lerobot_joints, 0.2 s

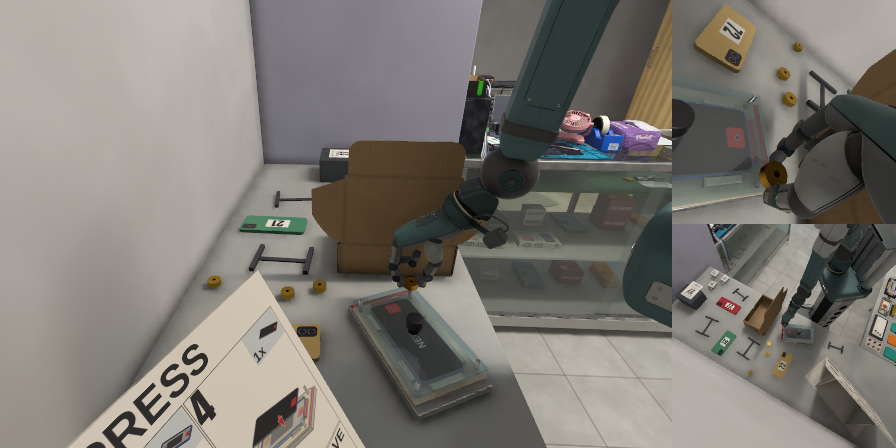R joints -33 33 139 -29 0, 398 240 55, 0 0 -100, 84 54 0, 9, tips 10 30 124, 21 63 126, 7 45 69. Torso joints 721. Base. Camera 78 664 452, 68 -55 -49, -62 -78 1
{"j1.pos": -33.2, "j2.pos": 32.8, "j3.pos": 139.3, "j4.pos": -29.0, "j5.pos": 0.5, "grip.pos": 9, "thumb_x.pos": 9.5, "thumb_y.pos": 30.1, "thumb_z.pos": 124.2, "index_x.pos": 20.6, "index_y.pos": 62.9, "index_z.pos": 125.6, "middle_x.pos": 6.9, "middle_y.pos": 44.8, "middle_z.pos": 69.4, "t1.pos": 721.5, "forward.pos": 0.0, "left.pos": 0.0, "turn_left.pos": 0.0}

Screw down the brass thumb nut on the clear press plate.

{"j1.pos": -33.2, "j2.pos": 32.7, "j3.pos": 139.4, "j4.pos": -28.9, "j5.pos": 0.5, "grip.pos": 0, "thumb_x.pos": 17.8, "thumb_y.pos": 40.7, "thumb_z.pos": 121.2, "index_x.pos": 16.9, "index_y.pos": 51.9, "index_z.pos": 122.1, "middle_x.pos": 6.9, "middle_y.pos": 44.8, "middle_z.pos": 68.6, "t1.pos": 721.5, "forward.pos": 0.0, "left.pos": 0.0, "turn_left.pos": 0.0}
